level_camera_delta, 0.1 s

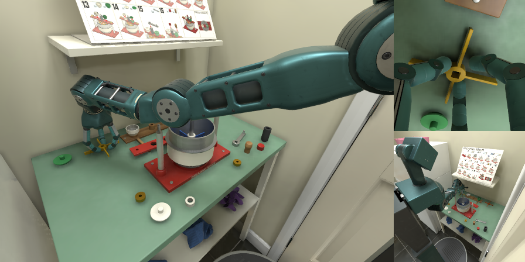R -310 421 536, 0 100 0, 47 0 -88, 28, tips 0 -21 153, 20 11 152, -20 12 152. Base. Camera 1237, 3 53 84, 100 -6 0

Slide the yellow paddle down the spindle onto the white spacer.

R500501500500500500496t500499500i496498500m502499500 B500500500
